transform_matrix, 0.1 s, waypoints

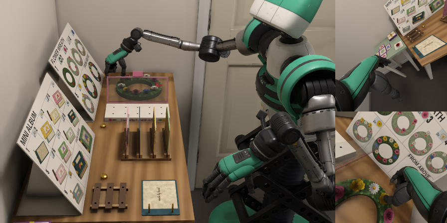R 635 -479 55, 0 0 -100, 99 17 0, 28, tips 15 17 124, 15 76 125, 7 43 74, -10 40 66, -21 40 59. L 358 475 206, 0 0 -100, -100 0 0, 96, tips 15 12 123, 21 -106 124, 4 -106 125, -13 -107 122, -28 -104 102. Base. Camera 630 1263 924, -12 -85 -52, -99 12 3
right matrix: -0.171 0.985 0.001 0.635 0.985 0.171 0.005 -0.479 0.004 0.001 -1.000 0.055; gripper: 0.028; thumb: 0.015 0.017 0.124; index: 0.015 0.076 0.125; middle: 0.007 0.043 0.074; ring: -0.010 0.040 0.066; little: -0.021 0.040 0.059
left matrix: -0.001 -1.000 0.002 0.358 -1.000 0.001 -0.003 0.475 0.003 -0.002 -1.000 0.206; gripper: 0.096; thumb: 0.015 0.012 0.123; index: 0.021 -0.106 0.124; middle: 0.004 -0.106 0.125; ring: -0.013 -0.107 0.122; little: -0.028 -0.104 0.102
base: 0.000 0.000 0.000

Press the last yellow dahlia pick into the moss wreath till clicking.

right matrix: -0.181 0.984 0.010 0.635 0.983 0.180 0.019 -0.479 0.017 0.014 -1.000 0.046; gripper: 0.025; index: 0.015 0.079 0.125; middle: 0.007 0.044 0.073
left matrix: -0.001 -1.000 0.000 0.360 -1.000 0.001 -0.001 0.473 0.001 0.000 -1.000 0.206
